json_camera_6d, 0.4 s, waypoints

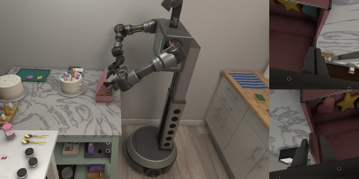R -251 -116 1819, -61 66 43, 11 61 -79, 26. L -231 1 1660, -84 47 28, 5 58 -81, 2. Base. Camera 1953, 10 -80 -59
{"right": {"position": [-0.251, -0.116, 1.819], "rotation": [0.781, 0.438, 0.445, 0.109, 0.607, -0.787], "gripper": 0.026}, "left": {"position": [-0.231, 0.001, 1.660], "rotation": [0.543, 0.666, 0.511, 0.052, 0.581, -0.812], "gripper": 0.002}, "base": [0.000, 0.000, 0.000]}

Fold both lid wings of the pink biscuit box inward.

{"right": {"position": [-0.228, -0.172, 1.814], "rotation": [0.811, 0.522, 0.265, -0.090, 0.558, -0.825], "gripper": 0.042}, "left": {"position": [-0.231, 0.002, 1.661], "rotation": [0.545, 0.665, 0.510, 0.052, 0.581, -0.812], "gripper": 0.000}, "base": [0.000, 0.000, 0.000]}
